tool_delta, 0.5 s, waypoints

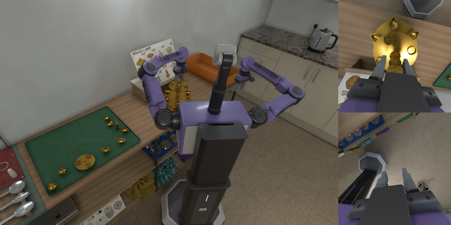R 528 803 1169, 0 100 0, 88 0 48, 42. L 107 794 1245, 0 100 0, -72 0 -69, 46. Base. Camera 1832, 3 67 74, 100 -4 0

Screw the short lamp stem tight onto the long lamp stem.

R500500500 L500500499500500365500 B500500500
